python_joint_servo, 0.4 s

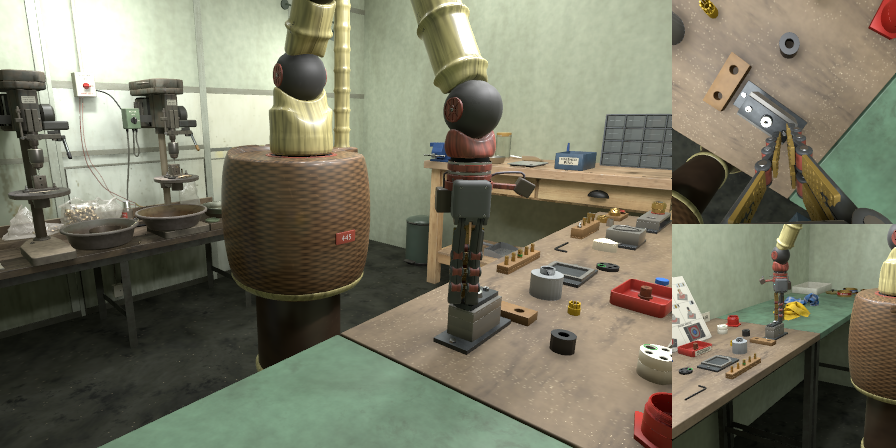R joints 10 27 38 86 0 28 128, 590 -98 906, 1 0 -100, 67 -74 1, 9. Torso joints 341. Base. Camera 963 -682 1174, -74 63 -23, 65 76 -1
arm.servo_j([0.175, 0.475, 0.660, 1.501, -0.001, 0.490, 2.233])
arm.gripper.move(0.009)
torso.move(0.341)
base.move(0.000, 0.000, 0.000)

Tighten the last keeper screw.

arm.servo_j([0.167, 0.472, 0.661, 1.504, -0.008, 0.493, 2.847])
arm.gripper.move(0.024)
